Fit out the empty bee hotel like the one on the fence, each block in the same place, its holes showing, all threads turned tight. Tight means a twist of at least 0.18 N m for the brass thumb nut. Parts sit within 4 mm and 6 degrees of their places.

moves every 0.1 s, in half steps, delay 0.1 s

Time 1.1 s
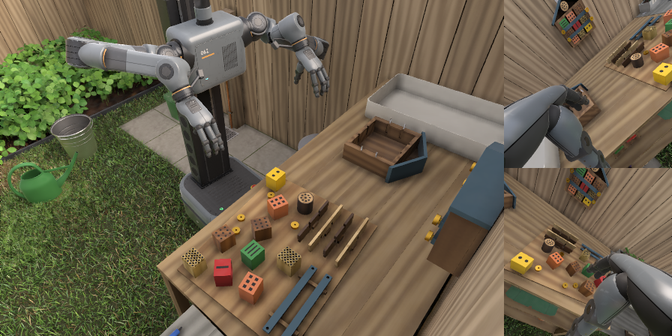C543 R454670463499600500564500423096t517487622i529606624m506607625r482607621e355623520 L540677543500600499436500577096t517513622i529394623m506393625r482393621e559681628

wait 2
Lr501511501
Lr504542495
Lr505563468
Lr504551450
Lr501523457
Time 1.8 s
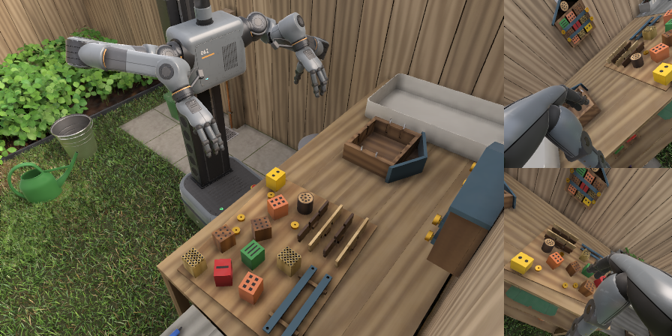C543 R454670463499600500564500423096t517487622i529606624m506607625r482607621e355623520 L540677543500600499436500577096t517513622i529394623m506393625r487450603e559681628

Lr500504479
Lr500501493
Lm500501500r500499495
R502500510500496500500 Lt500494502i499506501m500506500
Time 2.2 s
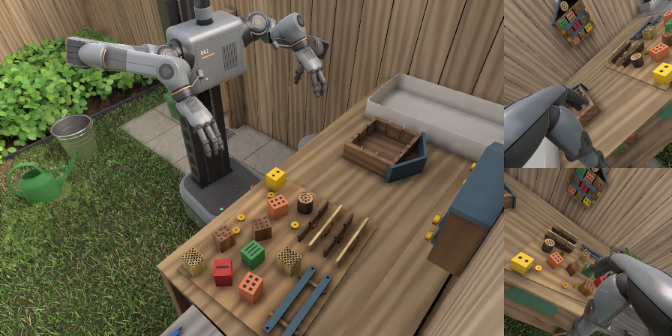C543 R454670463499600500564500423096t517487622i529606624m506607625r482607621e355623520 L540677543500600499436500577096t517513622i529394623m506393625r487461570e559681628

R504500527500488500500 Lt500489502i499511501m500512500r500499498
R508498545500480500500 Lt500488501i499512501m500512500
R511498560500474500500 Lt500488500i499512500m500512500
R513498566500470500500 Lt500490500i499512500m500512500
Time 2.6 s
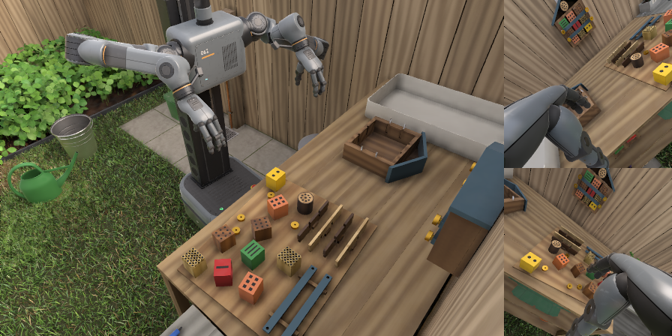C543 R455670470499600500572500431096t517487622i529606624m506607625r482607621e354620525 L540677543500600499436500577079t517501624i528406625m506405625r487460567e559681628

R513500566500470500500 Lt500488500i499511500m500512500
R511498556501476498500 Lt500487500i499511500m500512500
R507498542501482498500 Lt500489500i499512500m500512500
R505500525500488500500 Lt500490500i499512500m500512500
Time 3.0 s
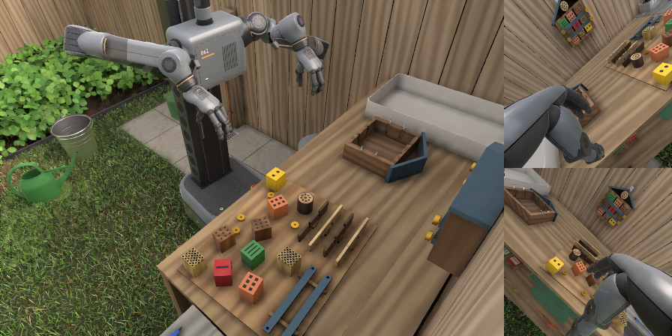C543 R457670482500600500584500445096t517487622i529606623m506607625r482607621e353617529 L540677543500600499436500577053t517489624i527419625m506419625r487460567e559681628

Lt500491500i499513500m500512500
Lt500490500i499506500m500505500
Lt500491500i500505500m500505500
Lt500496499i500505499m500504499
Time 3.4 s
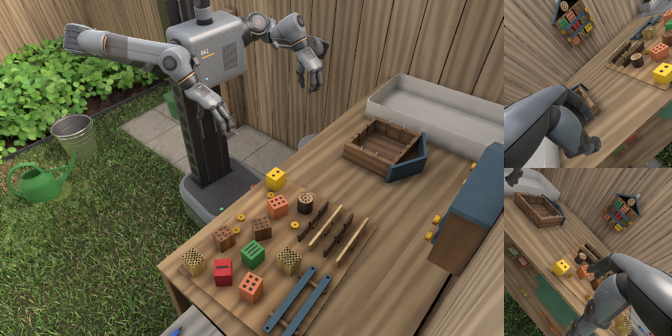C543 R458670485500600499586500450096t517487622i529606623m506607625r482607621e352617530 L540677543500600499436500577026t517475624i525434625m506432625r487460567e559681628

Lt500500499i500502500m500501500
R499494502 L500494500t500498499i500501499m500501499
R500480500e500484500 L500480500t501485496i500506498m500506498r500500498e500482500
R500464500e501466498 L500464500t500499500i500499500m500501500r500501500e500464500
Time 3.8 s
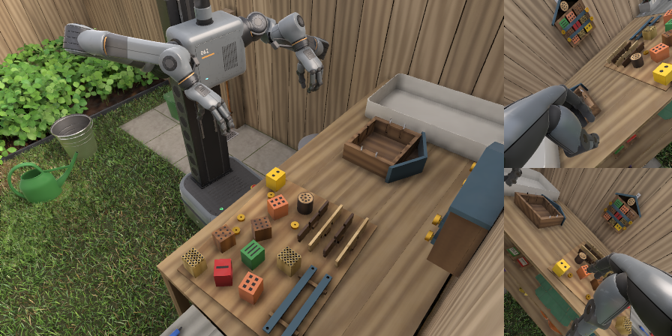C543 R458669485500600500586500450096t517487622i529606623m506607625r482607621e352616530 L540676543500600499436500577019t517472623i525437624m506435624r487460567e559679628

R500454500e501456498 L499454502t500498500i500501500m500501500r500500499e500456500
R499454502e500458500 L499454502t499506502i500496501m500498501r500500501e501456498
R500460500e500460500 L500460500e500460500
R500474500e500464500 L500474500m500499501e499468506
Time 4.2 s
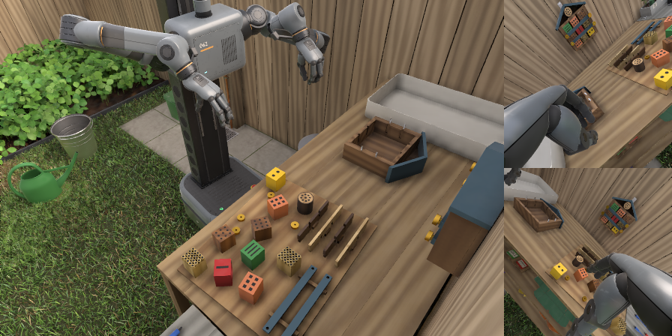C543 R458659485500600499586500450096t517487622i529606623m506607625r482607621e352607530 L540666543500600499436501577015t517469623i525437624m506437624r487460566e559670628

hold
L500500500
hold
hold
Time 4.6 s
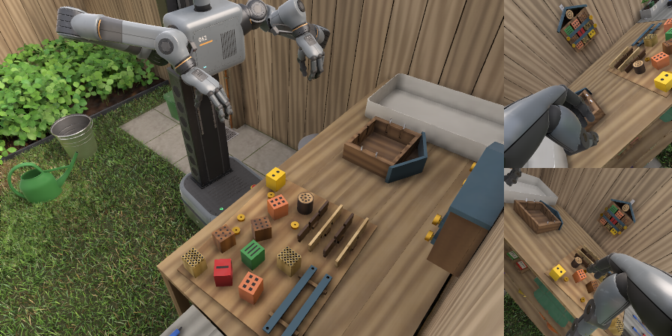C543 R458657485500600500586500450096t517487622i529606623m506607625r482607621e352604530 L540664543500600499436500577018t517470623i525436624m506436625r487460567e559668628

hold
B500500498
B501500492
B501500482
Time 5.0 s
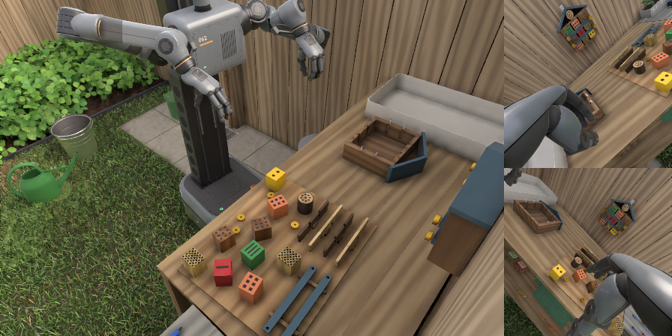C543 R457657485500600499586500449096t517487622i529606623m506607625r482607621e352605530 L540664542500600499436501577018t517470623i525436624m506436625r487460567e559668628

B502500470
R496500498 B503500459
L496500498 B504500450
B505500442
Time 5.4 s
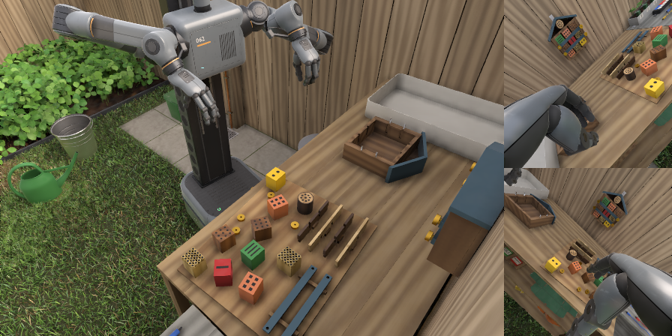C543 R443657483500600500580500440096t517487622i529606623m506607625r482607621e344604539 L532664530500600499445500584018t517470623i525436624m506436625r487460567e561668613

R498500499 B505500436
L498498499 B505500430
L498498499 B506500425
B506500421
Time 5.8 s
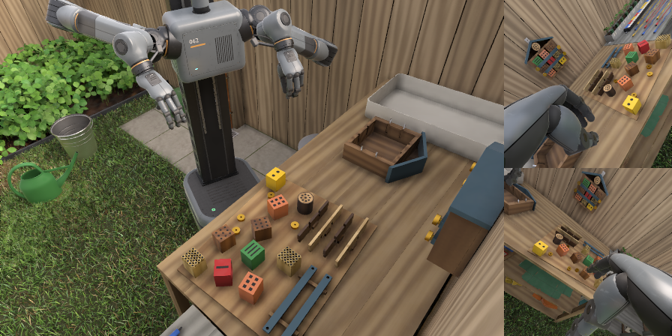C543 R417657482500600500566500425096t517487622i529606623m506607625r482607621e332604558 L514664510499600499464500593018t517470623i525436624m506436625r487460567e559668585

B506500419
R499500502 B506499419
B507500421
B506500424
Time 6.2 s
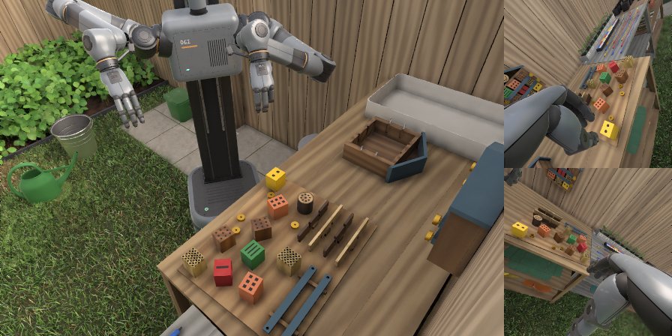C543 R388657488500600500546500411096t517487622i529606623m506607625r482607621e323604582 L488664492499600500487500599018t517470623i525436624m506436625r487460567e550668554

B506500428
B505500433
B505500440
R502498501 B504500448
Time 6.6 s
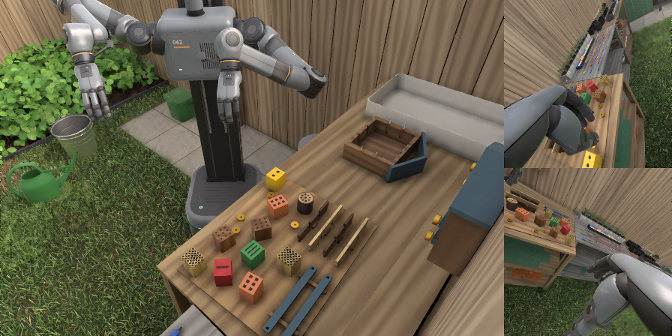C543 R365657498500600500527500404096t517487622i529606623m506607625r482607621e321604603 L464664481499600500507500600018t517470623i525436624m506436625r487460567e537668530

B504500457
B503500467
R503500499 L504500500 B502500478
B501500488
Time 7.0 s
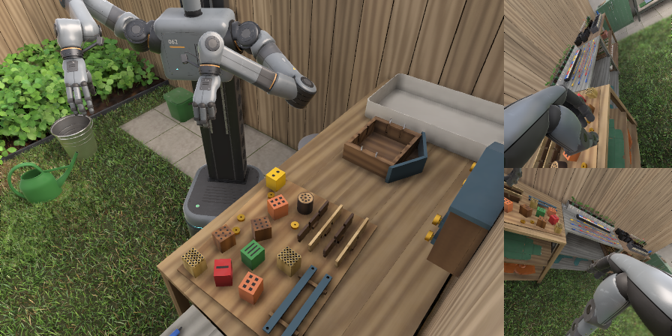C543 R354657505500600500517500401096t517487622i529606623m506607625r482607621e321604615 L450664478499600500518500598018t517470623i525436624m506436625r487460567e528668518

R503500499 B504500497
B514500501
B529500501
R498504490 B543500499
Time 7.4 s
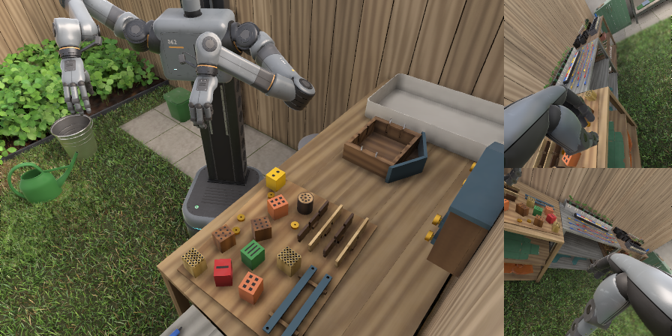C543 R353656501499600499516499401096t517487622i529606623m506607625r482607621e320604609 L450663474499600499518501598018t517470623i525436624m506436625r487460567e527668512

B553500498
B558500498
R498500499501500498500 B558500498
B553500498
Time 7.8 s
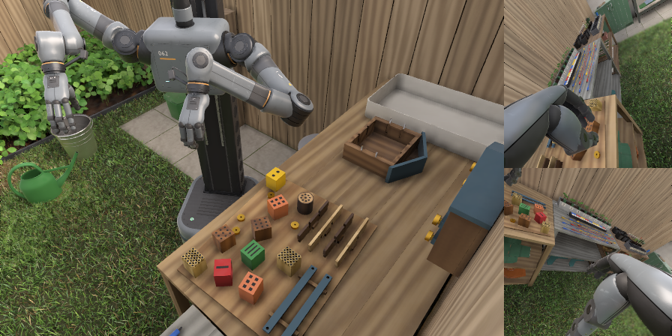C543 R348657475500600500516500401096t517487622i529606623m506607625r482607621e315605585 L444664448499600500518500598018t517470623i525436624m506436625r487460567e522668488

R501498503 B543500499
B530500499
B515500500
B506500507
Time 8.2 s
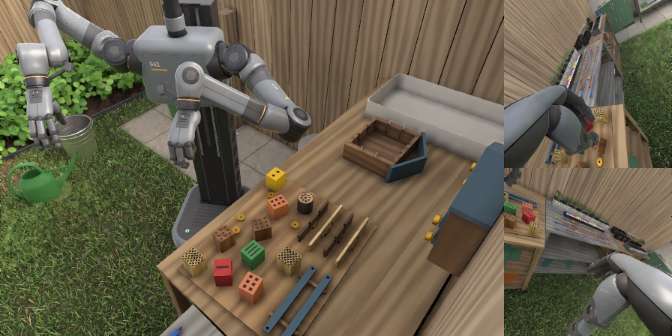C543 R345658461500600501516501401096t517487622i529606623m506607625r482607621e312605572 L441665433499600500519500598018t517470623i525436624m506436625r487460567e520668474

B509500523
R503498504 L504498505 B518500542
R504504488 B524501556
B527501560
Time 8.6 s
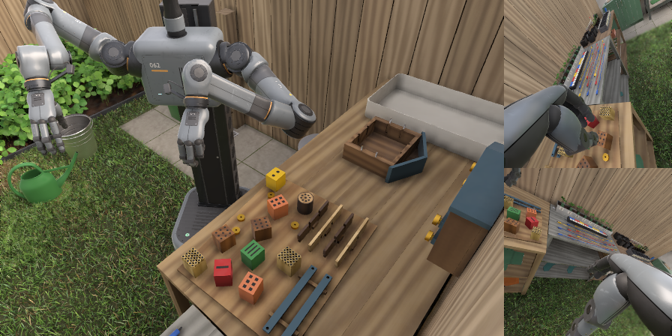C543 R354657448500600499526499403096t517487622i529606623m506607625r482607621e311605553 L453664431500600499509501600018t517470623i525436624m506436625r487460567e527668478

R504502493 B524501554
B519501540
R498494512 B510500521
hold
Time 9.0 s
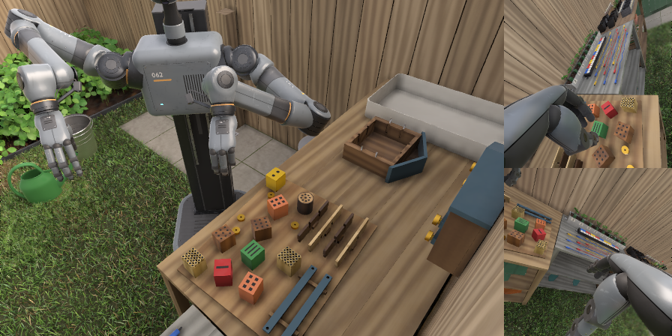C543 R369657430500600500538500407096t517487622i529606623m506607625r482607621e311605532 L469664426499600500496500600018t517470623i525436624m506436625r487460567e535668483

R495500506 L494498503
hold
hold
hold
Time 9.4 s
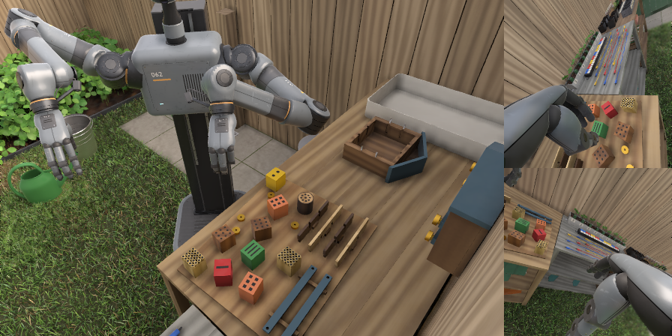C543 R368657432500600500537500407096t517487622i529606623m506607625r482607621e312604531 L468664426499600499497501600018t517470623i525436624m506436625r487460567e535668482

hold
hold
hold
L520500492500494500500e517484511
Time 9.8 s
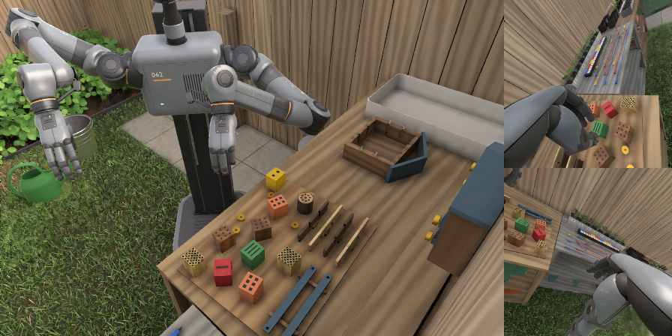C543 R368657432500600500537500407096t517487622i529606623m506607625r482607621e312604531 L468664426499600500496500600018t517470623i525436624m506436625r487460567e535668482

L546500481500486500500e536466526
L569500471500478500500e551446540
L584500465500472500500e555434549
L593500461500468500500e542450545
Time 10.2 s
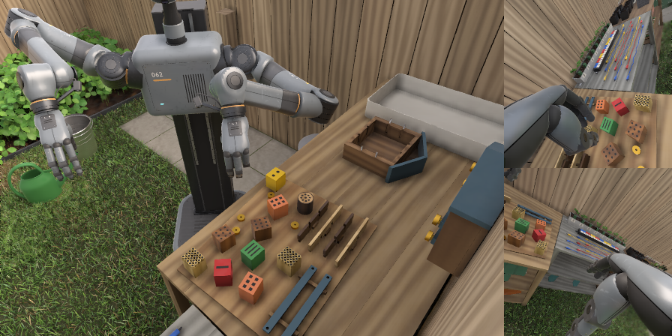C543 R368657431500600500537500407096t517487622i529606623m506607625r482607621e312604531 L479664421500600499484500599018t517470623i525436624m506436625r487460567e542661487

L597500461500466500500e525476534
L599500462500466500500e516490526
R498500499 L600500464500466500500e516488526
L603500472500466500500
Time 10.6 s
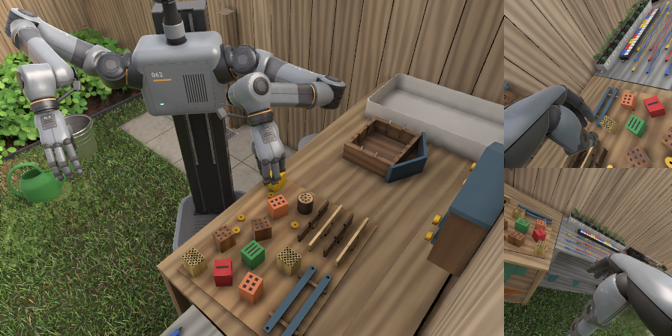C543 R368657431500600500537500407096t517487622i529606623m506607625r482607621e312605531 L500664413499600500460500592018t517470623i525436624m506436625r487460567e549654495

L606498483499466497500
L607498495499468497500
L606502501498468499500
L604514505500466500500
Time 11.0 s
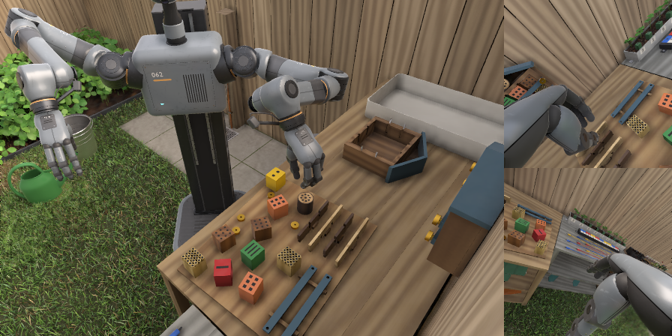C543 R368657431500600500537500407096t517487622i529606623m506607625r482607621e312604531 L524664411500600500439500579018t517470623i525436624m506436625r487460567e552651502

L598530506501468498500
L585556506501474498500
L566578503500482500500
L546594502500490500500
